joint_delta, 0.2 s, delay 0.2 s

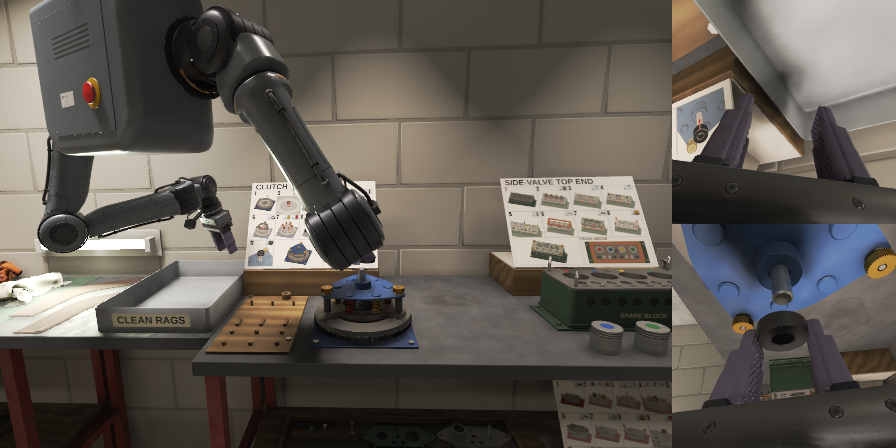R joints -5 39 -28 128 4 -101 84, 389 -298 182, 32 -39 -86, 77 64 0, 40. L joints -17 11 -20 128 36 -89 -21, 365 198 146, 32 -5 -95, 14 99 0, 52. Torso joints 558. Base. Camera -397 -722 419, 82 54 -18, 55 -84 -2

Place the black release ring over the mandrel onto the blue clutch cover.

R513504467495492497534461 L500500500500500500499500
